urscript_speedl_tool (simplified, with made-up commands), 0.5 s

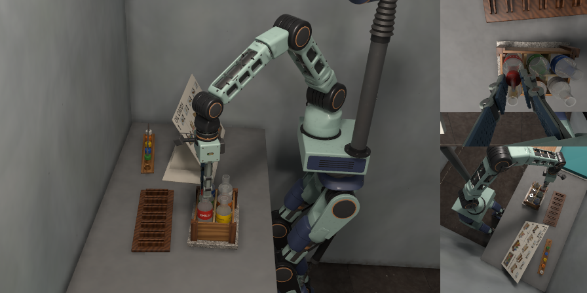R -10 913 1278, 1 100 0, -22 0 97, 24. Base. Camera 1110, 2 51 86, 100 -4 0

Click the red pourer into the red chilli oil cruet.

speedl(in_tool([0.003, -0.001, 0.019, 0.00, 0.00, 0.00]), a=5)
rq_move(253)
set_base([0.000, 0.000, 0.000])
